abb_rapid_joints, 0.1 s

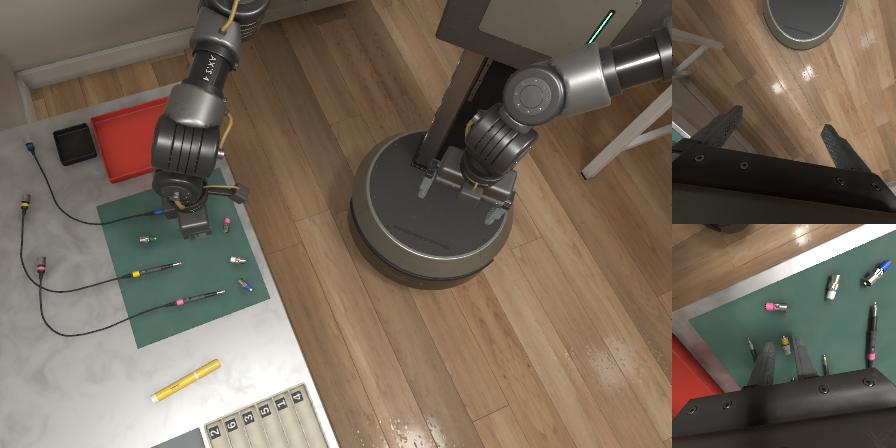R joints 96 36 -114 55 -76 15 163, 626 -447 37, 0 -1 -100, 80 60 -1, 25. L joints 133 -12 -130 101 -34 34 -156, 456 -30 164, 0 0 -100, 0 100 0, 110. Torso joints 717. Camera 930 -140 996, -39 -7 -92, -37 92 9
T_ROB_R: MoveAbsJ [96.1,36.0,-113.6,54.9,-76.5,15.1,162.7], vmax, fine, tool0;
T_ROB_R: g_MoveTo 25.1;
T_ROB_L: MoveAbsJ [133.3,-11.6,-129.7,100.7,-34.5,33.7,-156.0], vmax, fine, tool0;
T_ROB_L: g_MoveTo 110.0;
Set_torso [717.1];

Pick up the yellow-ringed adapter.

T_ROB_R: MoveAbsJ [95.7,36.1,-113.2,55.0,-76.4,14.7,163.8], vmax, fine, tool0;
